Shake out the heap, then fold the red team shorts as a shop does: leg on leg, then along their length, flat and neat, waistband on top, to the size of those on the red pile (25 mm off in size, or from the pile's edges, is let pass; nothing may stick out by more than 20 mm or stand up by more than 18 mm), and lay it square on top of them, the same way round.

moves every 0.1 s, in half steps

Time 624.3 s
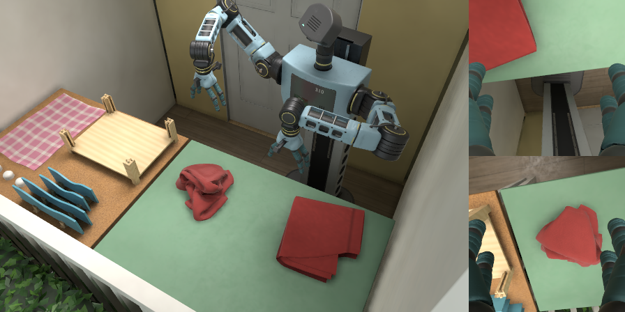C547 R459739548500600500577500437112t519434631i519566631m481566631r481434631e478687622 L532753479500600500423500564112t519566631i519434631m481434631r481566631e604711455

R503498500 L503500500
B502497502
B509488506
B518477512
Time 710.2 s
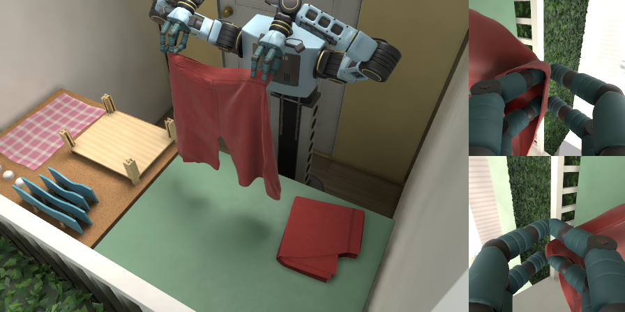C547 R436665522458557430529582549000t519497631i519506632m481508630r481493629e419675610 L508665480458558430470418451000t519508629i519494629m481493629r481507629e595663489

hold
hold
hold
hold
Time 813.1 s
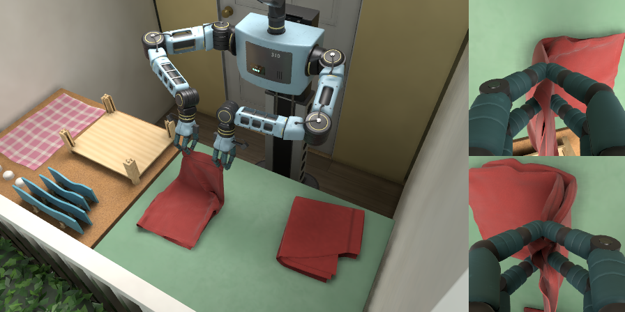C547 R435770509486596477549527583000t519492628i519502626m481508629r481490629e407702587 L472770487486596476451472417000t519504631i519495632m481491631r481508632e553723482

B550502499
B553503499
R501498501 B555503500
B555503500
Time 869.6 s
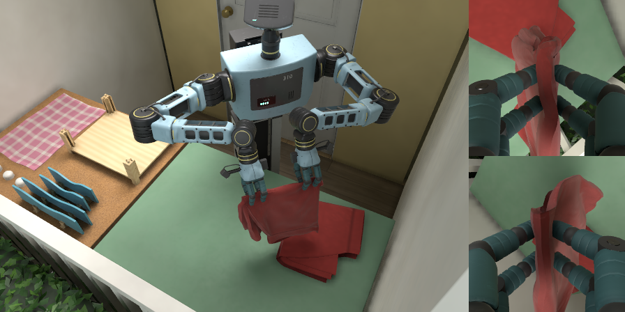C547 R503742428513591462472541587005t519488628i519509627m481510628r481489629e421694467 L545742442510594468530466411003t518511629i519492628m481491629r481511629e605707493

B499501513
hold
hold
hold
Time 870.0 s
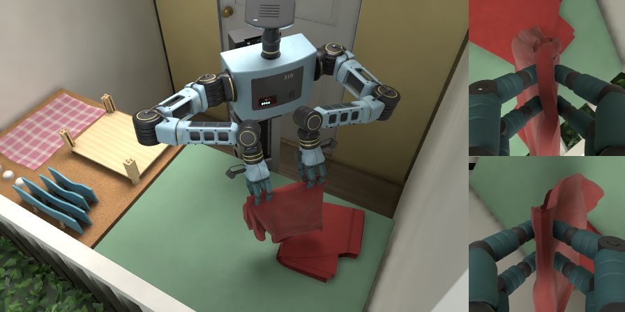C547 R506742428514591462470541586005t519488628i519509627m481510628r481489629e423694465 L547742443511594468532466411003t518511629i519492628m481491629r481511629e607707496

hold
hold
hold
hold
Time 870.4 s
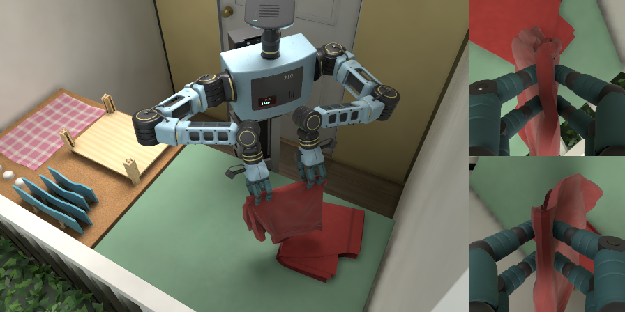C547 R505742428514591462470541586005t519488628i519509627m481510628r481489629e423694465 L547742443511594468532466411003t518511629i519492628m481491629r481511629e607707496

hold
hold
hold
hold
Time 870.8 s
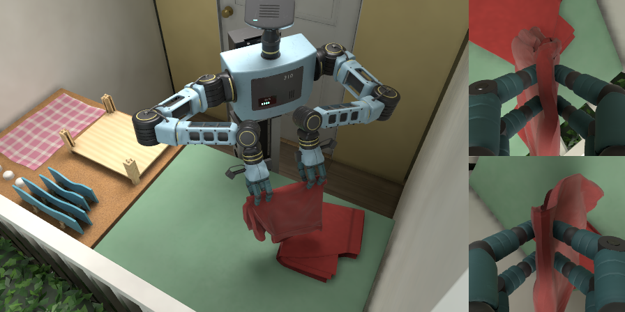C547 R505742428514591462470541586005t519488628i519509627m481510628r481489629e423694465 L547742443511594468532466411003t518511629i519492628m481491629r481511629e607707496

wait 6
R503498503
R508498500499498501500 L507498504500498500500
R517498497499494501500 L513498504499496499500
R526498495497492500500 L521498505499492499500
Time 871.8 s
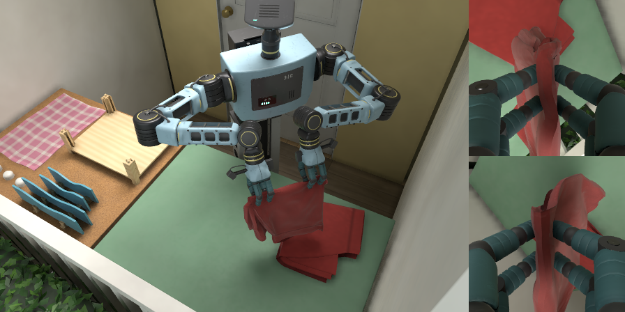C547 R507742428514591462468541586005t519488628i519509627m481510628r481489629e424694465 L548742443512594468532466412003t518511629i519492628m481491629r481511629e607707496

R533498493497490500500 L528498506497490500500e515488507
R540498489496486499500 L532498508497486500500e521480510
R545498487496484499500 L538498508497484500500e525478515
R553498485494482497500 L542498509497482500500
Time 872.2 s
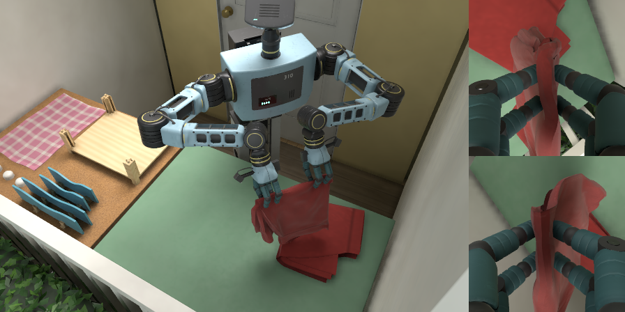C547 R513742426517591461463542583005t519488629i519509627m481510628r481489629e428693462 L553742444514593468538465415003t518511629i519492628m481491629r481511629e610705497

R558498483494480497500i500475485 L547498508499480499500
R565496481494478497500 L551498509497478497500
R573496477494476497500 L556498509497476497500
R580498476493474496500 L561498508497474497500e534486523
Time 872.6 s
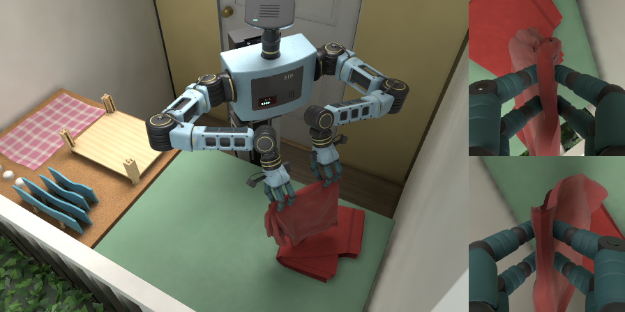C547 R523742422523590462454545577005t519488629i519508627m481510628r481489629e434693458 L561742445519593468548463420003t518511629i519492628m481491628r481511629e615704500

R585498473493474496500 L564498508496474499500e532476525
R590498475492472494500e560500476 L566498508496472499500
R591496473492470494500t500519491 L566496508497470497500
R594496473492470494500 L566496508497470497500
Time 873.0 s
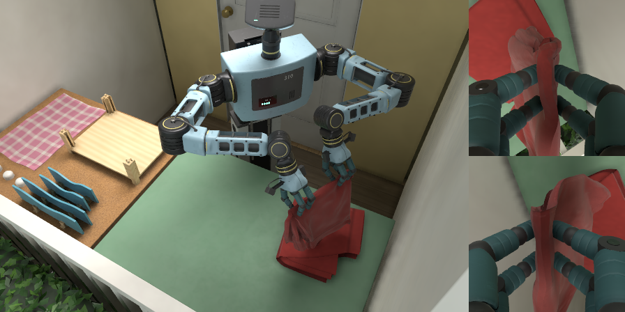C547 R537742418530588463444548568004t519488629i519508627m481510628r481489629e444693454 L571742445524592470558461429003t518511629i519492628m481491628r481511629e620701504

R594498473493470493500r500529482 L566498508496470496500
R595498475493470493500 L565498507496470496500
R595498475493470493500i500474485 L564498505496470496500
R597498476493470493500 L562498504497470497500e518490519
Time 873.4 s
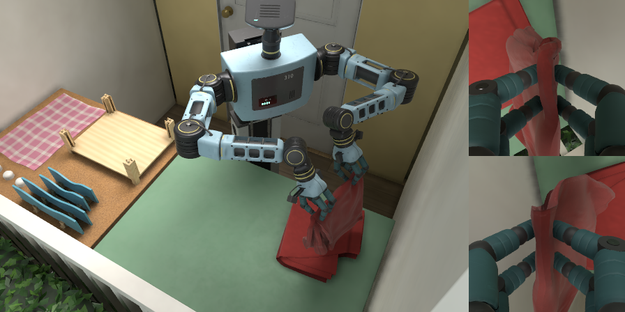C547 R552742413539586466436551557004t519488629i519508628m481510628r481489629e455695451 L581742446531591472568459440003t518511629i519492628m481491628r481511629e624700507

R597496476493470493500 L562498504497470497500e521484522
R597496476494470491500m500473484 L562498504499470496500e514480517
R595498478494470491500 L561498502497470494500e517490517
R592498477494472491500 L558498502497472494500e513498513
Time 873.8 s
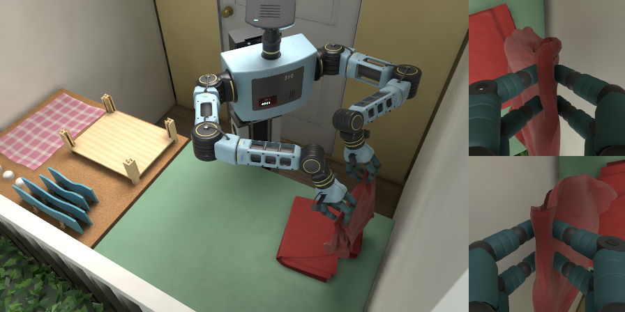C547 R567742409546584471430555545004t519488629i519508628m481509628r481489629e467697450 L591742446537590477576457451003t518511629i519492628m481491628r481511629e627698511

R587496480494474491500 L554498501497474494500e511502511
R581498483494476491500 L548498501497476497500e507502507
R574498484494478491500 L542498501497478497500e506502506
R565496487496480493500 L540496501497480497500e504502504
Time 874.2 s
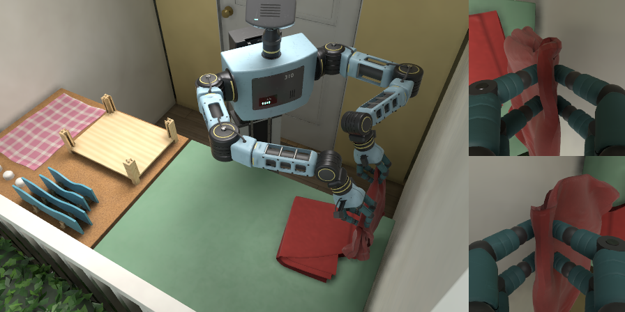C547 R581742406553581476426558535004t519488629i519508628m481509628r481489629e480699452 L599742446541589481581455462003t518511629i519492628m481491628r481511629e628698512

R558498488496482493500 L534498501499480496500e501502501
R551498490497484494500 L531498501499484496500e500502500
R545498492496486496500 L525498500500486497500e500500500
R537498495497488497500 L521498502499488499500e501492504
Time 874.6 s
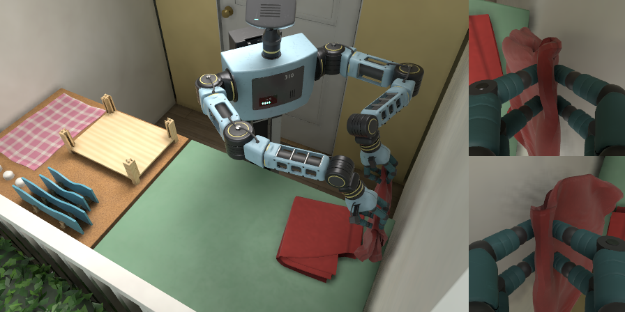C547 R589742405557580480425560528004t519488629i519508628m481509628r481489629e490702455 L604742446544589484583453469003t518511629i519492628m481491628r481511629e629698513

R530498496497492497500 L516498502499490499500e500488503
L510498502
L504496501
R499496501499498499500r500530482
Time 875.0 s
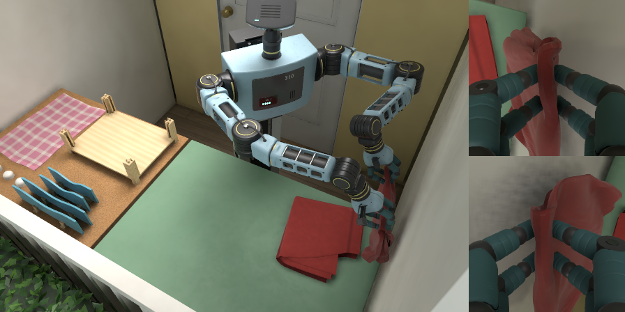C547 R593742404558579481425561525004t519488629i519508628m481509628r481489629e496703457 L606742446545588485584453472003t518511629i519492628m481491628r481511629e629697514

hold
hold
Ri500474484
hold
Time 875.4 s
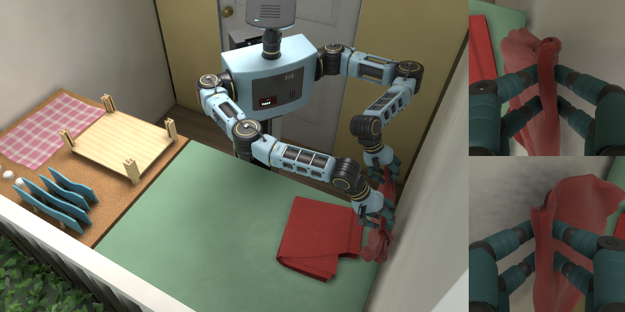C547 R593742404558579481425561525004t519488629i519508628m481510628r481489629e497703457 L606742446545588485584453472003t518511629i519492628m481491628r481511629e629697514

hold
hold
hold
hold
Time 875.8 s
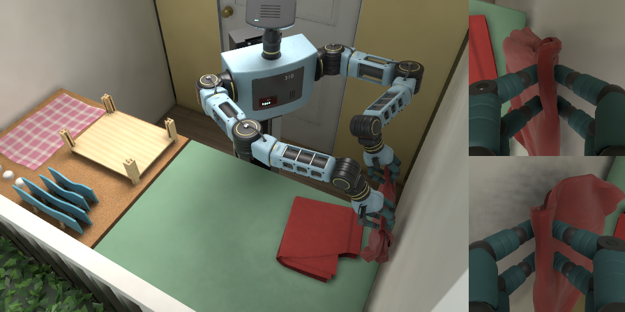C547 R593742404558579481425561525004t519488629i519508628m481510628r481489629e497703457 L606742446545588485584453472003t518511629i519492628m481491628r481511629e629697514

hold
hold
hold
hold
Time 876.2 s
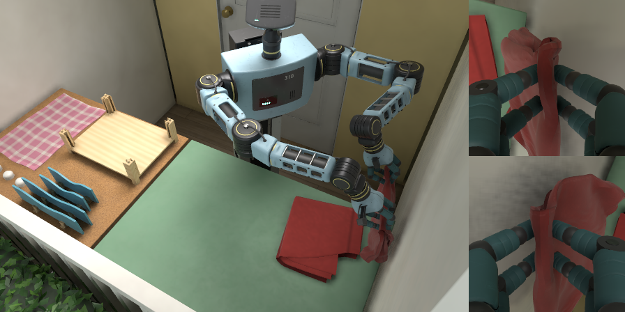C547 R593742404558579481425561525004t519488629i519508628m481510628r481489629e497703457 L606742446545588485584453472003t518511629i519492628m481491628r481511629e629697514

hold
hold
hold
hold
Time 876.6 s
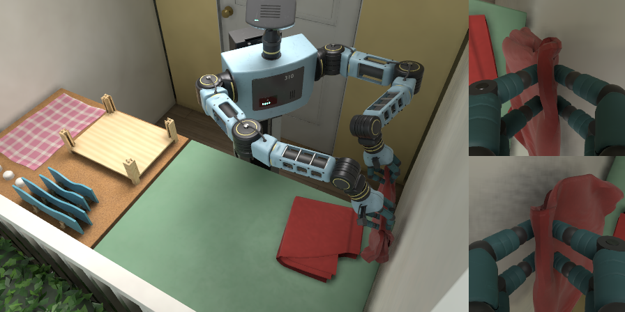C547 R593742404558579481425561525004t519488629i519508628m481510628r481489629e497703457 L606742446545588485584453472003t518511629i519492628m481491628r481511629e629697514

hold
hold
hold
hold
R496506504 L497504503
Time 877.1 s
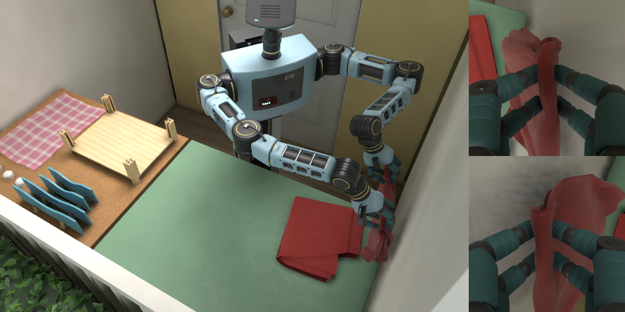C547 R593742404558579481425561525004t519488629i519508628m481510628r481489629e497703457 L606742446545588485584453472003t518511629i519492628m481491628r481511629e629697514

R494512503 L497512503500498500500
R493522504 L494522503
R490530504 L493528504
R487538504 L489536505
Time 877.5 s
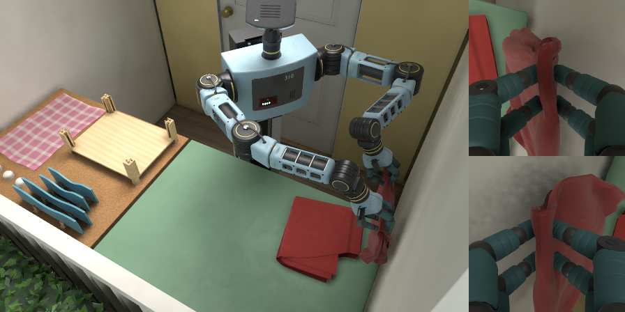C547 R592745404558579481425561525004t519488629i519508628m481510628r481489629e496704457 L606745446545588486584453473003t518511629i519492628m481491628r481511629e629698513

R483544505 L486542505
R477548508499500499500 L479548507499500499500
R472552511 L473552509
R464552512499500496500 L464552512497500497500
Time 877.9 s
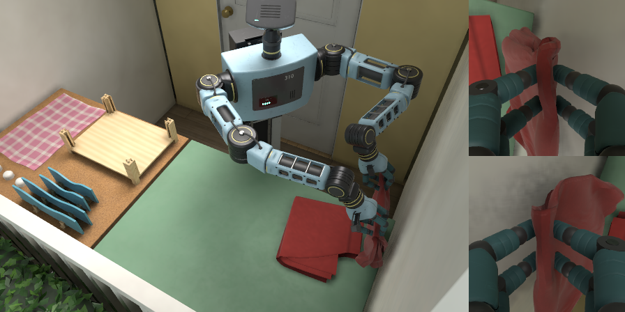C547 R590752405558579480425562524004t519488629i519508628m481510628r481489629e492708455 L604752446545588485584453473003t518511629i519492628m481491628r481511629e629701513

R459550515 L459552515
R454550516 L457550516
R453550518500498497500 L456548518500498497500
R453548518499498496500 L456548518
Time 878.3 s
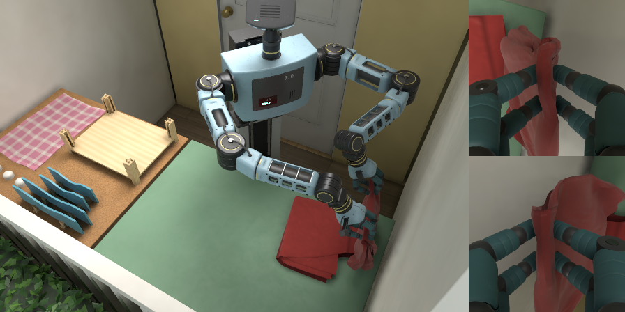C547 R584760406560578480426563524004t519488629i519508628m481510628r481489629e483711452 L598760448546587485583451473003t518511629i519492628m481491628r481511629e627705510

R453548518 L453546518500498497500
R450542518 L450542518499500499500
R449540519 L449538519499500499500
R446534519 L447534520
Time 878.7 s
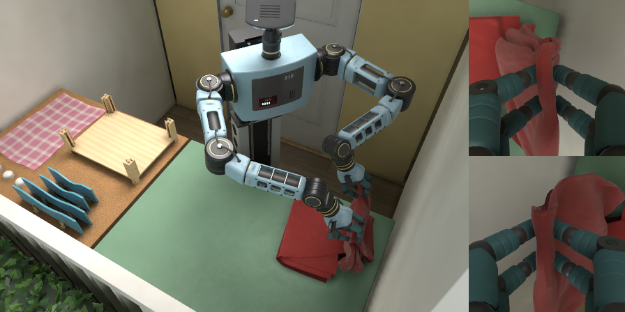C547 R577768409561576480427564524004t519488629i519508628m481510628r481489629e473715451 L590767450547587485583450474003t518511629i519492628m481491628r481511629e623708507

R445532520 L445532520
R442528520 L443528522
R440526522 L440526522
R440526522 L440526522
